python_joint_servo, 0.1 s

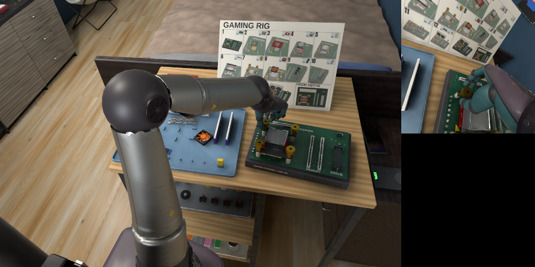R joints -17 18 -36 105 21 24 -12, 554 -115 106, -1 0 -100, 95 -32 -1, 29, tips 15 25 125, 24 69 125, 6 69 125, -10 40 66, -21 39 59. Torso joints 561. Base. Camera -109 -193 774, 62 28 -73, 33 -94 -8
arm.servo_j([-0.293, 0.320, -0.633, 1.841, 0.364, 0.416, -0.214])
arm.gripper.move(0.029)
arm.move_thumb(0.015, 0.025, 0.125)
arm.move_index(0.024, 0.069, 0.125)
arm.move_middle(0.006, 0.069, 0.125)
arm.move_ring(-0.010, 0.040, 0.066)
arm.move_little(-0.021, 0.039, 0.059)
torso.move(0.561)
base.move(0.000, 0.000, 0.000)

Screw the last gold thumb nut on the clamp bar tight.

arm.servo_j([-0.083, 0.298, -0.438, 1.829, 0.509, 0.443, -0.541])
arm.gripper.move(0.030)
arm.move_thumb(0.015, 0.024, 0.125)
arm.move_middle(0.006, 0.070, 0.125)
